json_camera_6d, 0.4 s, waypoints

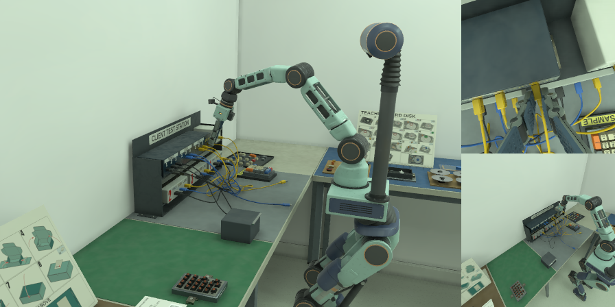R -84 -61 2182, -34 87 35, 31 -25 92, 13. Base. Camera 1536, 2 -96 -27
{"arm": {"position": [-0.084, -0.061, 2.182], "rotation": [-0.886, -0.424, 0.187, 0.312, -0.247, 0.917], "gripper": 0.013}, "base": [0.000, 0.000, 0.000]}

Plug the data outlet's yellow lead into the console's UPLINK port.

{"arm": {"position": [-0.080, -0.060, 2.181], "rotation": [-0.874, -0.454, 0.173, 0.311, -0.251, 0.916], "gripper": 0.001}, "base": [0.000, 0.000, 0.000]}
